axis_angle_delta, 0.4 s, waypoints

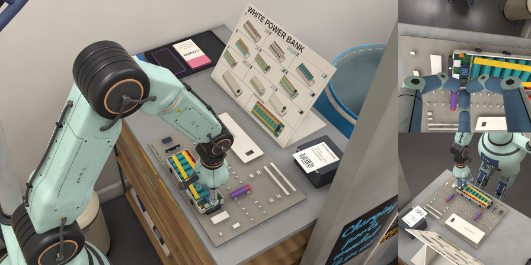R 388 44 67, 2 5 -100, 38 92 6, 8, tips 0 -15 130, 9 5 129, -9 5 129. Base. Camera 40 -531 1062, 32 59 -74, 88 -48 0

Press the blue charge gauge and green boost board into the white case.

position: 0.0 0.2 -0.1; rotation: 0.10 0.22 -0.97 4.0; gripper: 1.9; thumb: 0.0 -0.2 0.2; index: 0.6 0.4 0.4; middle: -0.6 0.4 0.4
base: 0.0 0.0 0.0
